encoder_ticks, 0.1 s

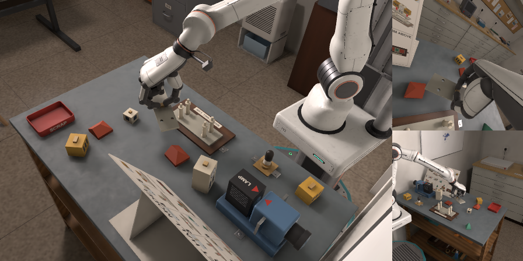R joints 34 7 113 7 31 -32, 560 -283 126, -5 1 -100, 93 -37 -5, 0, tips 24 51 155, 27 79 157, 9 64 89, -15 60 80, -32 59 73. Torso joints 429. Camera 964 373 849, -44 -52 -73, -80 60 6
2436,2130,3332,2129,2406,1682,0,24,51,155,27,79,157,9,64,89,-15,60,80,-32,59,73,429

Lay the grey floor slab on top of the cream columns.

2480,2074,3389,2252,2478,1412,0,26,59,152,28,71,153,9,64,89,-15,61,80,-31,59,73,429
